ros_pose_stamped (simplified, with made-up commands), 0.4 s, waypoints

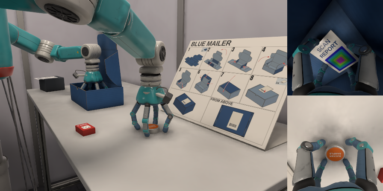R 437 -432 12, 0 1 -100, -63 78 0, 67, tips 0 -40 123, 42 0 123, 0 41 123, -41 0 123. L 448 40 15, 0 -1 -100, 2 100 -1, 69, tips 0 45 123, 57 0 123, 0 -37 123, -56 0 124. Base. Camera 73 -947 244, 54 82 -21, 83 -55 -2
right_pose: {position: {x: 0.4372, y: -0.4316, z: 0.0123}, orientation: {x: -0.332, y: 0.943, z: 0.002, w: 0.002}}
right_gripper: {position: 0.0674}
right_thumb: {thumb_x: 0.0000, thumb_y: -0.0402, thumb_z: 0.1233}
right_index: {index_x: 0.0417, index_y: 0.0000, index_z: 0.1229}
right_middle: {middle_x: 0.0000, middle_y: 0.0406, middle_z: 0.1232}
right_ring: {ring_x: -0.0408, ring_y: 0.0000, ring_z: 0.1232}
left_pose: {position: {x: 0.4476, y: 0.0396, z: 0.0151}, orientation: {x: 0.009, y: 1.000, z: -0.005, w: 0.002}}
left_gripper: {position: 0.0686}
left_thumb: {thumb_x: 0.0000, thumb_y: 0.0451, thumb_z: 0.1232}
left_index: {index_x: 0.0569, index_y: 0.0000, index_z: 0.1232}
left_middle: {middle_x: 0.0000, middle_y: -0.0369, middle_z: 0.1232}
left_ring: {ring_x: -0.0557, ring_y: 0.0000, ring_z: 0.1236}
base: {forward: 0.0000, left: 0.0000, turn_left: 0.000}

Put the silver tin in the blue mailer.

right_pose: {position: {x: 0.4363, y: -0.4316, z: 0.0092}, orientation: {x: -0.335, y: 0.942, z: 0.003, w: 0.004}}
right_gripper: {position: 0.0304}
right_thumb: {thumb_x: 0.0000, thumb_y: -0.0188, thumb_z: 0.1234}
right_index: {index_x: 0.0239, index_y: 0.0000, index_z: 0.1230}
right_middle: {middle_x: 0.0000, middle_y: 0.0221, middle_z: 0.1233}
right_ring: {ring_x: -0.0215, ring_y: 0.0000, ring_z: 0.1233}
left_pose: {position: {x: 0.4476, y: 0.0394, z: 0.0115}, orientation: {x: 0.010, y: 1.000, z: -0.003, w: 0.006}}
left_gripper: {position: 0.0764}
left_thumb: {thumb_x: 0.0000, thumb_y: 0.0496, thumb_z: 0.1233}
left_index: {index_x: 0.0611, index_y: 0.0000, index_z: 0.1233}
left_middle: {middle_x: 0.0000, middle_y: -0.0410, middle_z: 0.1234}
left_ring: {ring_x: -0.0597, ring_y: 0.0000, ring_z: 0.1236}
base: {forward: -0.0006, left: 0.0000, turn_left: 0.001}
